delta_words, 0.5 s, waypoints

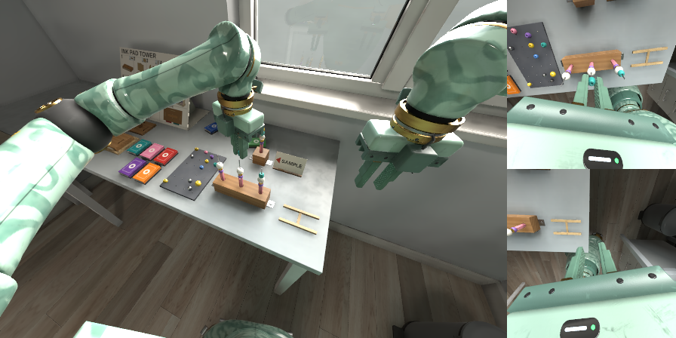R 230 263 204, -1 100 0, 99 1 -14, 26. L -34 293 324, 0 100 1, 73 1 -68, 13. Base. Camera 476, 0 74 67, 100 0 0

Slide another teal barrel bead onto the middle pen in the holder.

R right 0 L left 5 down 6 near 7 tipaway 0 close 4 B500500500
